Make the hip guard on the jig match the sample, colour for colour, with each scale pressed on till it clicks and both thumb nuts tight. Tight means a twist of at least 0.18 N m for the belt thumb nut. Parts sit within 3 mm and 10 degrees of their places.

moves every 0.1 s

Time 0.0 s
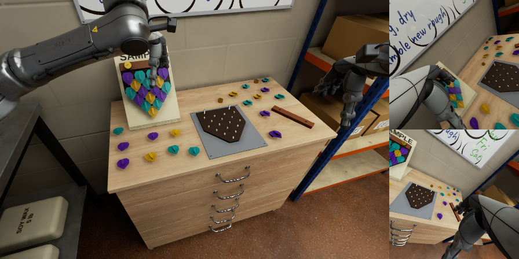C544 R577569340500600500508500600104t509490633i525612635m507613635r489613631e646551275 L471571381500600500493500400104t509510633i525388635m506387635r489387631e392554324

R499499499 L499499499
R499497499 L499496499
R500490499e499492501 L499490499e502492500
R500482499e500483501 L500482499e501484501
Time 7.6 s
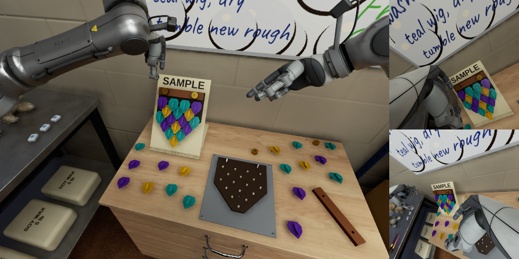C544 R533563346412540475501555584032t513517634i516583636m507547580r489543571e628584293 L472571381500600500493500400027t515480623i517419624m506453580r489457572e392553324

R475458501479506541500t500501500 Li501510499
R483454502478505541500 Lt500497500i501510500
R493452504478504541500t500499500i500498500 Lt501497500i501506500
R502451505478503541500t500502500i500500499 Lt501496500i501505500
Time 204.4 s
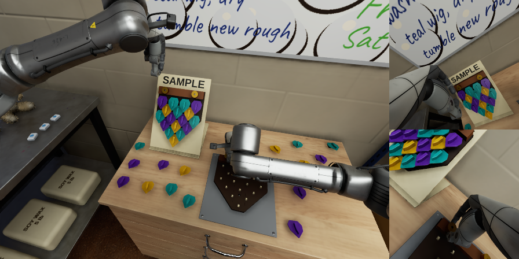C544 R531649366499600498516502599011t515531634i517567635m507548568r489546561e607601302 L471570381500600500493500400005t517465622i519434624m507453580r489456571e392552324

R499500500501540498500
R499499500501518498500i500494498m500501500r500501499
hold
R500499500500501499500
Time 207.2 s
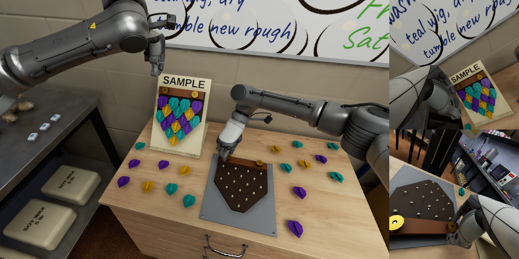C544 R531649366499600502442501418017t515527634i517572635m507547576r489544567e591573321 L471570381500600500493500400005t517465622i519434624m507453580r489456571e393553324

R500500498499467498500i500498500
R501498498499487498500
hold
hold
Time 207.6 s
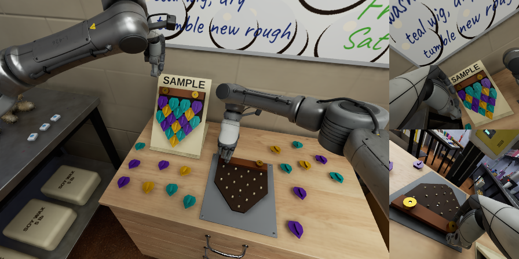C544 R531650366500600500469500405017t515527634i517573636m507548576r489544567e582572324 L471570381500600500493500400005t517465622i519434624m507453580r489456571e393553324

Ri500498499
hold
hold
hold
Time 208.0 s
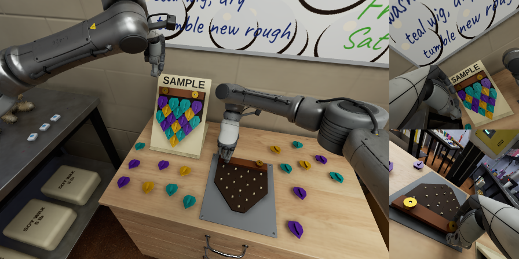C544 R531650366500600500469500405017t515527634i516573635m507548576r489544567e582572324 L471570381500600500493500400005t517465622i519434624m507453580r489456571e393553323

R500499499501501500500t500501500i500501500m499499505r500499504
R500498499501502500500t501505500
R501498498500502500500
R501499498500503500500t501505500i500501500
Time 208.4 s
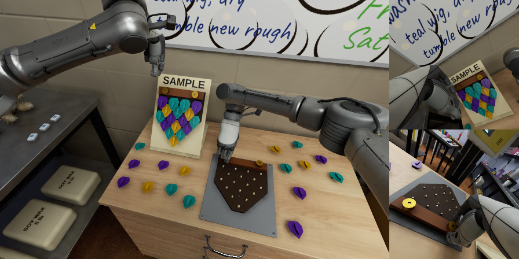C544 R531650366501600501466501406013t515531634i517574635m506546580r489543571e583572324 L471570381500600500493500400005t517465622i519434624m507453580r489456571e393553323

R501499499500504501500t500501500i500499500m500501500
R501499499500507501500t500504499i500494499m500501498r500501499e502499500
R500500499500523500500t500501500i499498500m500501500r500500501
R500499498500541500500t500499500i500501500
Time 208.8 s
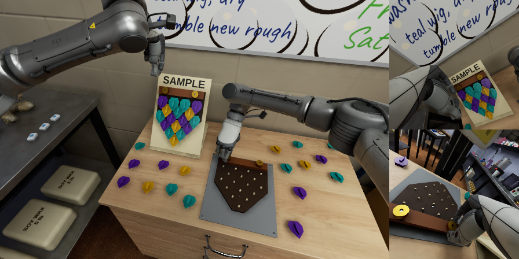C544 R530649366501600501442501418011t516533634i516573635m506547579r489543571e588571323 L471570381500600500493500400005t517465622i519434624m507453580r489456571e393552323

R502499498500549500500t500503499i500498499m500500501r500500501e544498483
R502499498500550501500t500508498i501493499m500500497r500500497
R501499499501550501500t501511497i501490498
R500500499501549501500t501510497m500500496r500500497e536487481
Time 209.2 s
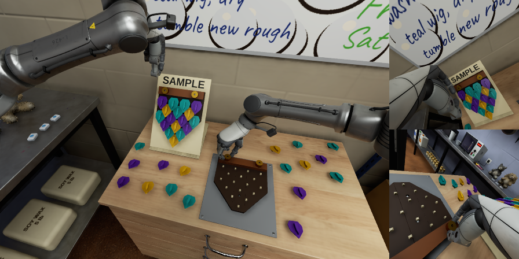C544 R530650366502600500402502480009t516534634i517571635m507547577r489543569e607569315 L471570381500600500493500400005t517465622i519434624m507453580r489456571e392553324

R500500499501543501500t501510497i501492498m500500497r500500497
R500500499501536501500t501510497m500500497r500500497e513475495
R500500499501533501500t501510497m500500497r500500497e511487494
R499500498501533501500t501511497m500500497r500500497e517522484
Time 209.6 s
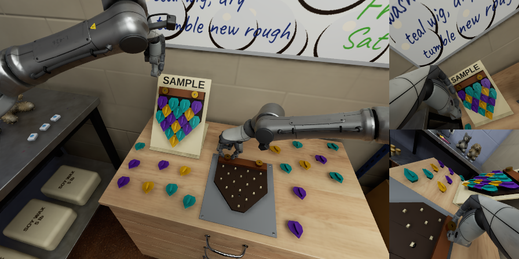C544 R531650366502600499406502535009t516534634i518570635m507547573r489543565e615560311 L471570381500600500493500400005t517465622i519434624m507453580r489456571e393553324

R498500497501533501500e518552476
R499500498501536500500t501511497m500500497r500501497
R500500499501542500500
R499500500502544500500t501511497m500500497r500501498
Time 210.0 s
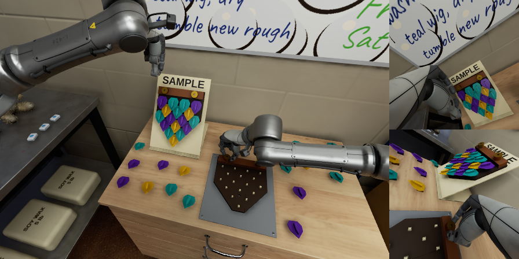C544 R531649366500600498441502581008t516534634i517569634m507547570r489544562e620581302 L471570381500600500493500400005t517465622i519434624m507453580r489456571e392553324

R498500500502529500500
Rt501510498i500495499m500501498r500501499
Rt501511497
Rt501511497i500496499r500502499
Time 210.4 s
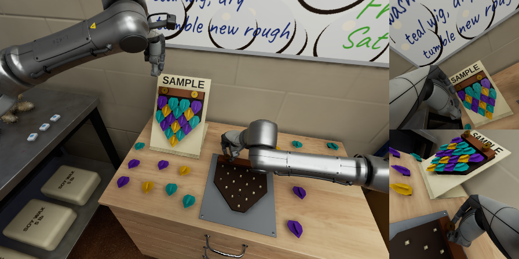C544 R531649366500600499456501590009t516533634i517568634m507548568r489545561e619588300 L471570381500600500493500400005t517465622i519434624m507453580r489456571e392553324

R500499499500500500500
hold
Rt502512497
Rt502512497
R500499499t502512497
Rt502511497
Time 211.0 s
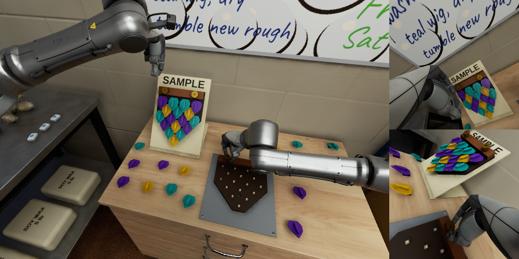C544 R531649366500600499456501590008t516534634i517569634m507548568r489547560e619588300 L471570381500600500493500400005t517465622i519434624m507453580r489456571e392553324

Rt502511497
hold
Rt501511497
R498499500500499500500t500505499i500498500
R497500500500497499500t500499500i500501500
R497500500500494499500
R498499499500491500500i500501500
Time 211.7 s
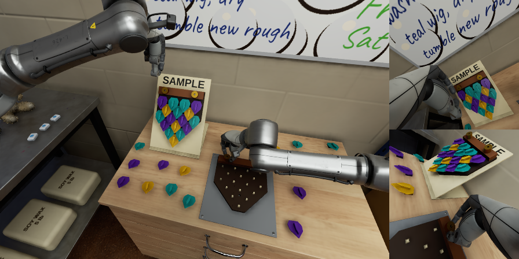C544 R531649366501600499452501588011t515531634i517569634m507548568r489547560e619587300 L471570381500600500493500400005t517465622i519434624m507453580r489456571e392553324

R499499499500482500500t500501500i500501500
R499498499500472500500t500500499i500502500
R500499499500466500500
R501500499500464500500
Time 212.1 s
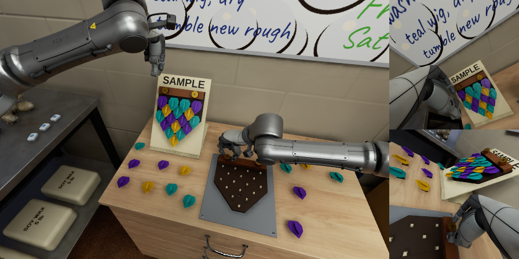C544 R530649366501600500423501563013t515530634i517571634m507548568r489547560e621577303 L471570381500600500493500400005t517465622i519434624m507453580r489456571e392553324

R501500500500474501500e492462517
R500499500500489501500
hold
R501499498m500500501
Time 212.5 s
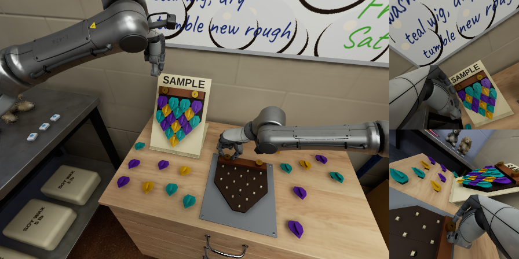C544 R530649366500600500410500543013t515531633i517571634m507548568r489547560e619567307 L471570381500600500493500400005t517465622i519434624m507453580r489456571e393552324

hold
hold
Ri500499500
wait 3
Rt499497501i499503501m500499503r500499503
R499499497500503500500t500501501i499500501m500499512r500497511
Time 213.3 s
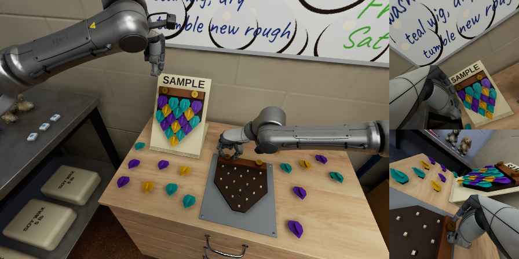C544 R530649366501600500410500543013t515530633i517572635m507548569r489546561e619567307 L471570381500600500493500400005t517465622i519434624m507453580r489456571e392552324

R498498496500506500500t501504501i500496501m500499511
Rt501504500i501491500
R500499498500502500500t501505500i501494500
R500499498500502500500t501507498i501492498
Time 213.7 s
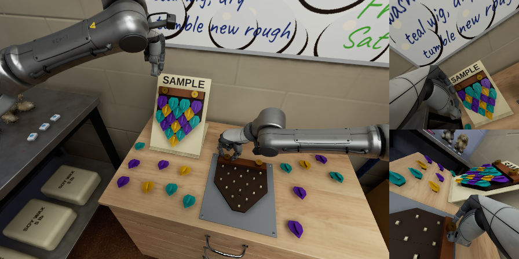C544 R530649365500600500413501549011t515531635i517570636m507547580r489544571e620569306 L471570381500600500493500400005t517465622i519434624m507453580r489456571e392552324

R500499498500503500500t502521493i503480492m500500497r500500497
R500500498500508500500t504533486i506468485
R499500498500514500500t504535484i506465483m500500496r500500497
R499499498500519500500t504535484m500500497r500500497
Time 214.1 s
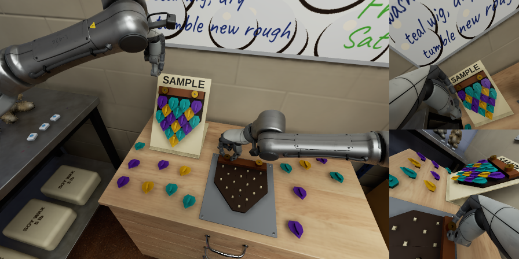C544 R530649365501600499419501559008t516534634i516569635m507547577r489544568e621573304 L471570381500600500493500400005t517465622i519434624m507453580r489456571e392552323

R499499498501522500500t504535485m500500497r500500497
R499499498501522500500t504534485m500500497r500500497
R498499498500521500500t504534485m500500497r500500497
R498499498500520500500t504535485m500500497r500501497
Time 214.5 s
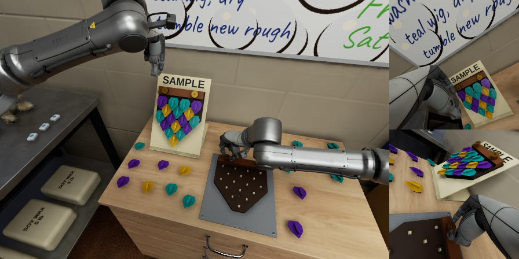C544 R530649365500600499440501580008t516534634i518569635m507547574r489544565e621584300 L471570381500600500493500400005t517465622i519434624m507453580r489456571e392552324

R498499498500518500500t504535485m500500497r500501497
R498499498500515500500t504535484m500500497
R498499499500513499500t505535484m500500497r500501498
R498499499501509499500t505535484m500501498
